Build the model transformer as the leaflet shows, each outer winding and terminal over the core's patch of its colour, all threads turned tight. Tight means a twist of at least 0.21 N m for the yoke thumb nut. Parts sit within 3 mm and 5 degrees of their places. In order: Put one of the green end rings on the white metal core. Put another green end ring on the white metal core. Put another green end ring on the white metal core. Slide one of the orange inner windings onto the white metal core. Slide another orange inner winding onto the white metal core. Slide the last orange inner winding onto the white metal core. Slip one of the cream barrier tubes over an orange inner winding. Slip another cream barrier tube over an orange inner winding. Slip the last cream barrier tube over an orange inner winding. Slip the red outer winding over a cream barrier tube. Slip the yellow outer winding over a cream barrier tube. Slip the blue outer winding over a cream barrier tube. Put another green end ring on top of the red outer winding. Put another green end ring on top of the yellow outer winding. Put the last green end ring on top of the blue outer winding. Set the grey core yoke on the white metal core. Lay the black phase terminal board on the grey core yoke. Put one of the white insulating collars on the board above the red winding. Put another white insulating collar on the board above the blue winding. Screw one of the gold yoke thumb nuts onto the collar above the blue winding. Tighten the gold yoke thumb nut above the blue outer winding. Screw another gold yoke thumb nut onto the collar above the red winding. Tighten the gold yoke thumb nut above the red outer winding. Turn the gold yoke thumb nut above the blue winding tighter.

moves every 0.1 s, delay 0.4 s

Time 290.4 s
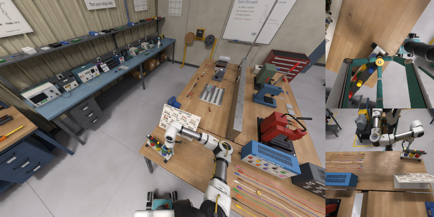C547 R512739346500600500441500420022t500483698i515508699m484508699e596679321

R499499498500517500500t500499500i500501500m499500500
R499499498500487500500t500499500i501501500m498501500
R499499498500462500500t500499500i501501500m498501500
R499499499500443499500t500498500i502501500m498501500
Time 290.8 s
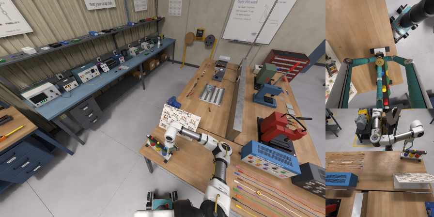C547 R512739346500600500401500485022t500483698i515508699m484508699e596681321

R499499499500432499500
R499499500500426499500i502501500m499501500
R499499499500424500500t500499500i502501500m499501500
R499499499500423500500t500498500i502501500m499501500
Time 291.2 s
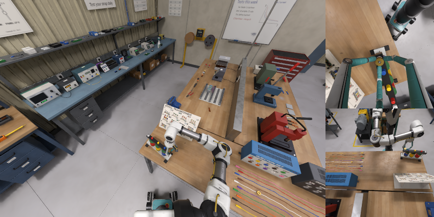C547 R512739346500600500401500486026t500481699i517509699m482509699e596681321

R499499499500423500500t500498501i501501500e504489500
R499498499500422500500
R499499499500422500500m500501500
R499499499500422500500
